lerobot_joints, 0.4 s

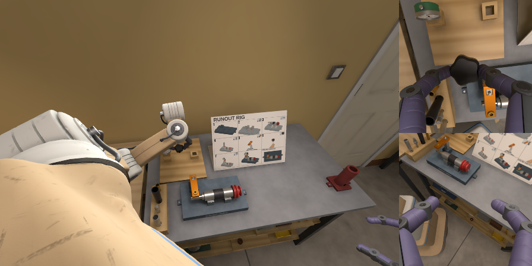R joints 57 28 -39 67 -84 8 115, 455 -116 1167, 0 80 -60, 100 0 0, 71, tips 0 -45 146, 0 44 146. L joints 11 31 -4 98 66 -113 79, 350 505 1047, 12 16 -98, 78 -63 -1, 31, tips 0 23 145, 0 -24 146. Torso joints 739. Base. Head 47 43. Camera 72 62 1614, 50 54 -68, 74 -68 0
{"right_j1.pos": 57.0, "right_j2.pos": 28.3, "right_j3.pos": -39.4, "right_j4.pos": 67.1, "right_j5.pos": -83.5, "right_j6.pos": 8.2, "right_j7.pos": 115.3, "right_grip.pos": 57, "right_thumb_x.pos": 0.0, "right_thumb_y.pos": -44.6, "right_thumb_z.pos": 145.7, "right_index_x.pos": 0.0, "right_index_y.pos": 43.5, "right_index_z.pos": 146.5, "left_j1.pos": 10.6, "left_j2.pos": 30.5, "left_j3.pos": -4.2, "left_j4.pos": 98.0, "left_j5.pos": 65.8, "left_j6.pos": -113.5, "left_j7.pos": 79.3, "left_grip.pos": 25, "left_thumb_x.pos": 0.0, "left_thumb_y.pos": 23.4, "left_thumb_z.pos": 145.0, "left_index_x.pos": 0.0, "left_index_y.pos": -24.4, "left_index_z.pos": 145.9, "t1.pos": 738.6, "forward.pos": 0.0, "left.pos": 0.0, "turn_left.pos": 0.0, "pan.pos": 47.4, "tilt.pos": 42.7}

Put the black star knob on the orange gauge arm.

{"right_j1.pos": 57.0, "right_j2.pos": 28.3, "right_j3.pos": -39.4, "right_j4.pos": 67.2, "right_j5.pos": -83.5, "right_j6.pos": 8.2, "right_j7.pos": 115.3, "right_grip.pos": 56, "right_thumb_x.pos": 0.0, "right_thumb_y.pos": -45.3, "right_thumb_z.pos": 145.6, "right_index_x.pos": 0.0, "right_index_y.pos": 43.2, "right_index_z.pos": 146.4, "left_j1.pos": 6.4, "left_j2.pos": 28.4, "left_j3.pos": -20.0, "left_j4.pos": 106.1, "left_j5.pos": 66.1, "left_j6.pos": -110.1, "left_j7.pos": 96.9, "left_grip.pos": 13, "left_thumb_x.pos": 0.0, "left_thumb_y.pos": -4.9, "left_thumb_z.pos": 132.4, "left_index_x.pos": 0.0, "left_index_y.pos": 15.7, "left_index_z.pos": 125.9, "t1.pos": 738.6, "forward.pos": 0.0, "left.pos": 0.0, "turn_left.pos": 0.0, "pan.pos": 47.4, "tilt.pos": 42.7}
